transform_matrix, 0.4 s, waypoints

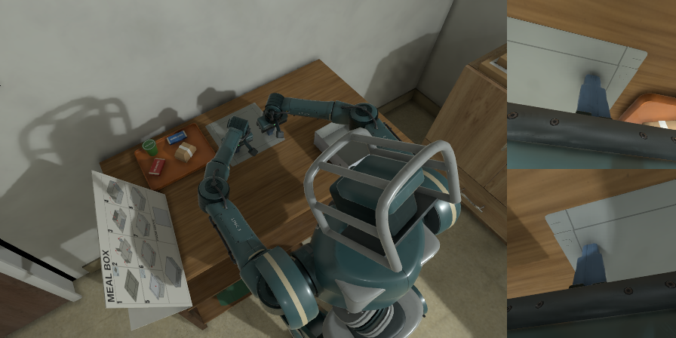R 648 -107 15, 24 1 -97, 2 100 1, 0. L 645 49 15, 29 0 -96, 0 100 0, 0. Base. Camera -115 317 1075, 51 -22 -83, -50 -86 -8
right matrix: -0.970 0.015 0.242 0.648 0.017 1.000 0.006 -0.107 -0.242 0.010 -0.970 0.015; gripper: 0.000
left matrix: -0.956 0.001 0.293 0.645 0.002 1.000 0.003 0.049 -0.293 0.004 -0.956 0.015; gripper: 0.000
base: 0.000 0.000 0.000

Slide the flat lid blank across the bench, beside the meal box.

right matrix: -0.997 0.017 0.075 0.614 0.017 1.000 0.000 -0.104 -0.075 0.001 -0.997 0.009; gripper: 0.001
left matrix: -0.991 0.001 0.131 0.612 0.002 1.000 0.006 0.053 -0.131 0.006 -0.991 0.011
